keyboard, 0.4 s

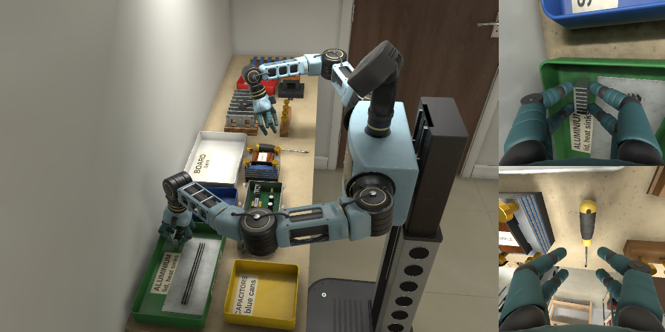R 39 954 1388, 29 94 -18, 15 14 98, 42, tips 19 -29 131, 19 30 132, -19 29 131, -19 -29 131. L -275 1030 916, -17 99 3, 97 17 -15, 18, tips 19 16 129, 19 -18 131, -19 -18 130, -19 17 130. Base. Camera 1069, -3 64 77, 100 5 0

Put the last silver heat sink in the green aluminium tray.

L> z5 thumb 0 3 1 index 0 -2 0 middle 0 -2 0 ring 0 2 0
